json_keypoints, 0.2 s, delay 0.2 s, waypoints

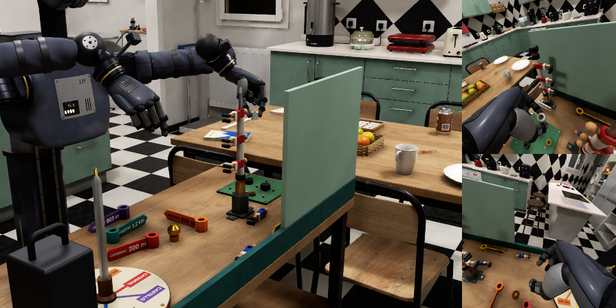R 561 -130 293, 7 40 -91, 99 -17 0, 17, tips 15 24 124, 15 70 125, 7 44 74, -10 40 66, -21 39 60. L 567 249 257, 32 -23 -92, -59 -81 0, 6, tips 15 -32 124, 16 -60 125, 7 -46 62, -10 -42 57, -22 -40 51. Base. Camera 1373 -966 600, -56 77 -30, 81 59 0
{"right": {"points": [552.7, -178.0, 402.5, 542.2, -126.9, 292.8, 579.1, -133.1, 292.7], "thumb": [14.7, 24.2, 124.1], "index": [15.0, 69.6, 125.5], "middle": [6.6, 43.5, 74.1], "ring": [-9.8, 39.8, 65.9], "little": [-21.5, 39.2, 59.7]}, "left": {"points": [528.5, 276.5, 367.6, 559.1, 238.3, 257.2, 574.4, 259.4, 257.3], "thumb": [15.2, -31.7, 123.7], "index": [15.6, -60.0, 125.3], "middle": [6.7, -45.5, 62.5], "ring": [-9.6, -42.0, 56.8], "little": [-21.6, -40.5, 51.4]}, "base": [0.0, 0.0, 0.000]}

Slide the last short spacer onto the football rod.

{"right": {"points": [552.5, -178.2, 402.0, 541.9, -126.7, 292.5, 578.6, -132.9, 292.4], "thumb": [14.6, 24.0, 124.1], "index": [14.9, 69.4, 125.4], "middle": [6.5, 43.2, 73.8], "ring": [-9.9, 39.9, 65.1], "little": [-20.8, 39.1, 58.8]}, "left": {"points": [542.9, 223.5, 456.5, 574.8, 187.0, 346.3, 586.7, 203.0, 346.2], "thumb": [16.9, -44.9, 119.5], "index": [17.6, -46.6, 120.7], "middle": [6.6, -45.5, 62.2], "ring": [-10.2, -42.6, 56.2], "little": [-21.4, -41.0, 50.9]}, "base": [-0.2, 0.0, 0.000]}
